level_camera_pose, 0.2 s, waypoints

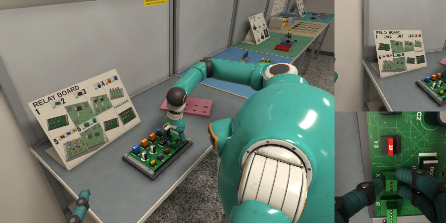R 23 608 681, -3 100 7, -79 -6 61, 11, tips 0 -14 144, 12 14 145, -12 15 146. L -219 337 202, -37 7 93, 92 -6 38, 126, tips 0 75 145, 12 -74 147, -12 -74 147. Base. Camera 664, 0 55 84, 100 1 0
R506652420497600507421494561011t500500500i500500500m500500500 L445584300463507593592494538126t500500500i500500500m500500500 B500500500

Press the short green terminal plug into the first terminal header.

R506652420497600507421494561012 L445584301
